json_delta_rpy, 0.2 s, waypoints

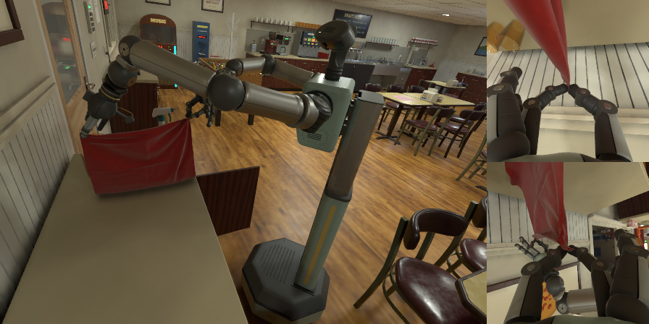R 493 358 1235, 7 88 -47, -100 8 0, 0, tips 0 -10 146, 23 78 145, 0 6 148, -23 86 142. L 694 645 1201, 47 32 -82, -57 82 -1, 0, tips 0 9 143, 23 -77 145, 0 -7 145, -23 -87 142. Camera -28 1111 1562, 31 -81 -49, -90 -41 11

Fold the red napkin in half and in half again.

{"right": {"position": {"x": -42.7, "y": 39.5, "z": -47.8}, "rotation": {"roll": 0.3, "pitch": 0.1, "yaw": -0.1}, "thumb": {"thumb_x": 0.0, "thumb_y": 17.3, "thumb_z": -8.2}, "index": {"index_x": 0.0, "index_y": -0.6, "index_z": -0.1}, "middle": {"middle_x": 0.0, "middle_y": -24.1, "middle_z": -13.2}, "ring": {"ring_x": 0.0, "ring_y": 2.2, "ring_z": -1.5}}, "left": {"position": {"x": -37.3, "y": 35.7, "z": -46.9}, "rotation": {"roll": 0.0, "pitch": 0.1, "yaw": 0.0}, "thumb": {"thumb_x": 0.0, "thumb_y": -9.1, "thumb_z": -3.7}, "index": {"index_x": 0.0, "index_y": -0.2, "index_z": 0.0}, "middle": {"middle_x": 0.0, "middle_y": 15.3, "middle_z": -7.5}, "ring": {"ring_x": 0.0, "ring_y": -2.2, "ring_z": -1.5}}}
